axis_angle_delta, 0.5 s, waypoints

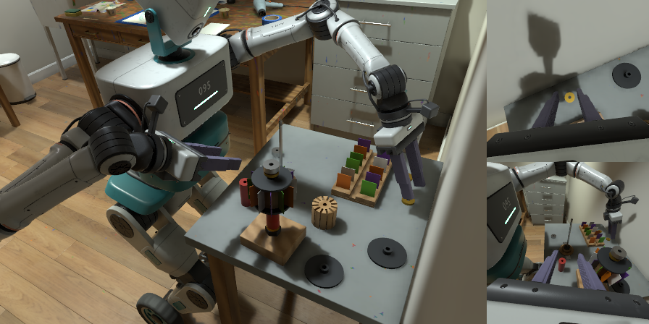R 306 -158 184, 21 81 -55, 97 -25 0, 50. L 655 87 45, 40 -10 -91, -25 -97 0, 45. Base. Camera 686 -653 652, -44 65 -61, 86 51 -7

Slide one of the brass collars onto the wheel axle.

right position: 0.0 0.0 0.0
left position: 0.1 -0.3 -2.8; rotation: 0.17 -0.76 0.62 0.7
base: 0.0 0.0 0.0
